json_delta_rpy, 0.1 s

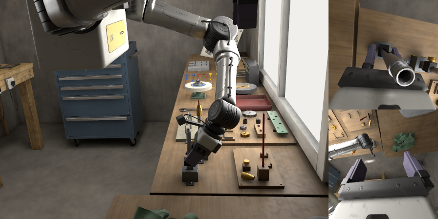R 424 -146 488, 0 0 -100, 0 -100 0, 94. L 287 -15 74, -58 2 -82, 3 100 0, 35. Camera 327 -931 555, -12 94 -33, 99 10 -7

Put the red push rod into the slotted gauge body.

{"left": {"position": {"x": 6.6, "y": -0.3, "z": 9.0}}}
